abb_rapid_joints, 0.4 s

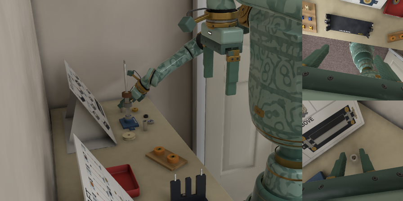R joints 31 63 -52 74 22 -33 -97, 535 -570 44, 69 -31 -65, -41 -91 0, 33. L joints 122 57 -94 108 156 -128 100, 421 278 419, 1 -1 -100, 1 -100 1, 110. Torso joints 367. Base. Camera 722 959 671, -20 -91 -37, -97 23 -4
T_ROB_R: MoveAbsJ [30.6,62.6,-52.1,74.1,22.2,-32.8,-97.3], vmax, fine, tool0;
T_ROB_R: g_MoveTo 32.7;
T_ROB_L: MoveAbsJ [122.4,56.7,-94.0,108.3,155.8,-128.1,99.6], vmax, fine, tool0;
T_ROB_L: g_MoveTo 110.0;
Set_torso [367.4];
Set_base [0.0,0.0,0.0];

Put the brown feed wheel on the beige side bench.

T_ROB_R: MoveAbsJ [26.4,73.9,-47.9,101.0,29.4,-56.8,-80.1], vmax, fine, tool0;
Set_base [0.1,0.2,0.0];
